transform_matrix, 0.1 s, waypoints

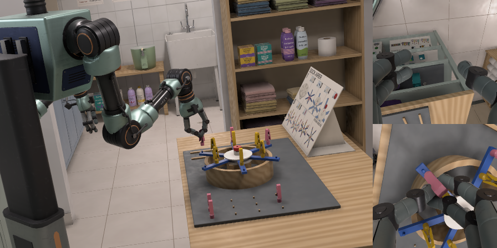R 500 -225 171, 26 -8 -96, 87 -42 27, 0, tips 0 -7 143, 12 12 147, -12 -4 141. L 418 279 174, 25 -1 -97, 79 58 20, 54, tips 0 36 145, 12 -35 147, -12 -35 146. Base. Camera -915 -1379 789, 72 62 -30, 62 -78 -12
right matrix: 0.429 0.866 0.258 0.500 0.902 -0.423 -0.079 -0.225 0.041 0.267 -0.963 0.171; gripper: 0.000; thumb: 0.000 -0.007 0.143; index: 0.012 0.012 0.147; middle: -0.012 -0.004 0.141
left matrix: -0.557 0.792 0.248 0.418 0.817 0.576 -0.005 0.279 -0.147 0.200 -0.969 0.174; gripper: 0.054; thumb: 0.000 0.036 0.145; index: 0.012 -0.035 0.147; middle: -0.012 -0.035 0.146
base: 0.000 0.000 0.000

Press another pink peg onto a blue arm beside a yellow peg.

right matrix: 0.418 0.869 0.263 0.499 0.907 -0.413 -0.080 -0.225 0.039 0.272 -0.962 0.169; thumb: 0.000 0.017 0.129; index: 0.012 -0.021 0.128; middle: -0.012 -0.015 0.134
left matrix: -0.557 0.792 0.249 0.418 0.817 0.576 -0.004 0.279 -0.146 0.201 -0.969 0.175; index: 0.012 -0.036 0.146; middle: -0.012 -0.036 0.146
